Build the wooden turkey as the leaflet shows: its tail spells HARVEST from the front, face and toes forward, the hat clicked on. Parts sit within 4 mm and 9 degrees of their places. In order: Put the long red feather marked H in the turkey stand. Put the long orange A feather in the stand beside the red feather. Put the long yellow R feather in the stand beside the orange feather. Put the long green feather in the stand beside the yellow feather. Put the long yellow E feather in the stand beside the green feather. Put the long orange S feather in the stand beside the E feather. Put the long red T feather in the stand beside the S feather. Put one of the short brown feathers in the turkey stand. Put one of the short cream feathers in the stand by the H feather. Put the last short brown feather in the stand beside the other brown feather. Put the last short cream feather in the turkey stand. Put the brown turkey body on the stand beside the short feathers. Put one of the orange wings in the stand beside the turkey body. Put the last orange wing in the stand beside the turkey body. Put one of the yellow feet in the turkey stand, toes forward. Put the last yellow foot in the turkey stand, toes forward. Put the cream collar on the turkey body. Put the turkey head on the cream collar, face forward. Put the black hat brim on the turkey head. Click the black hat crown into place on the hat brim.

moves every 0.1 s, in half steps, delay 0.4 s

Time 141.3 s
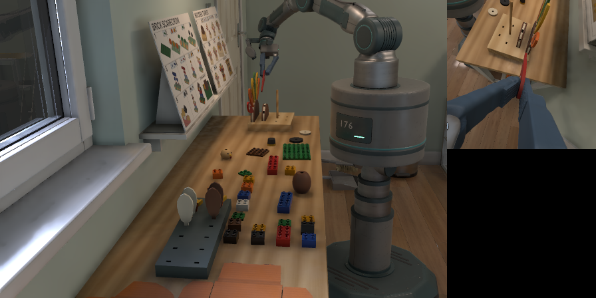C519 R544598818487583445402498520005e591511772

R480528460
R483528455498502499500
R488522458498502499500
R493518465
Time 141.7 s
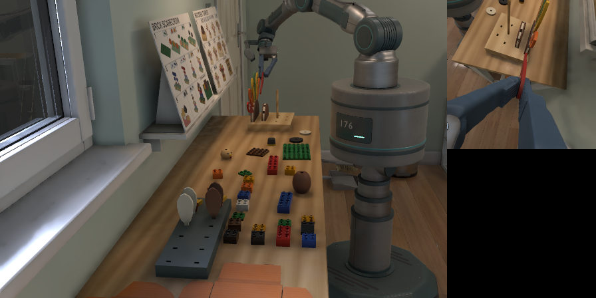C519 R541602814488583445402499520005e589511771

R496508476
R498506485
R501502491
hold
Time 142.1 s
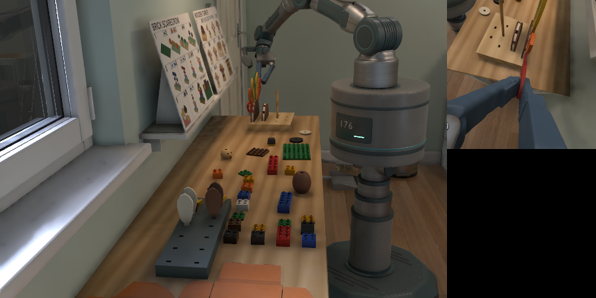C519 R539607806488583445402500522005e587507769

R501496498
hold
hold
hold
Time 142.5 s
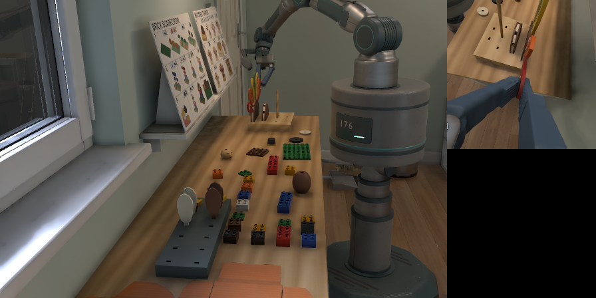C519 R538608804488583445402500521005e586506768

R500500493
R500504488498502499500
R499506486
R498506485
R497506482
